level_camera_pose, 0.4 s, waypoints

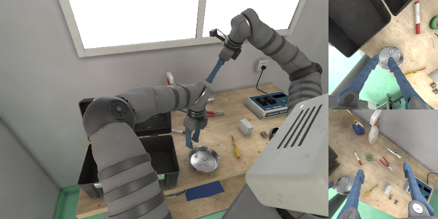R 239 348 739, -15 89 44, 54 -29 79, 124. L 111 560 480, 0 100 1, 65 -1 76, 30. Camera 726, -1 62 79, 100 2 0
R560587435485589544554471579124 L528640370500600501565499576030

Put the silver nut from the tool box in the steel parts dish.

L526637368500600500565500576030
